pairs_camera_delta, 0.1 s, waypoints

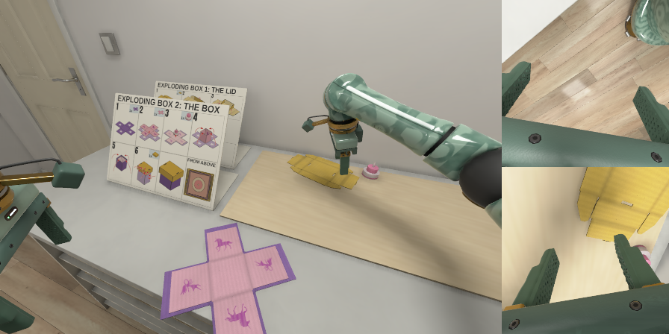R 266 -13 564, 28 72 63, 13 -68 72, 60. L -288 145 264, 0 83 56, 35 52 -78, 110. Base. Camera 419, 0 -83 -56

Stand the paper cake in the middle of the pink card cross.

R: position x=+117 y=-25 z=+53 rotation rx=-4.9 ry=-12.0 rz=-19.6 | L: position x=+0 y=+0 z=+0 rotation rx=+0.0 ry=-0.3 rz=-0.1 | base forward=+0 left=+0 turn_left=+0.0
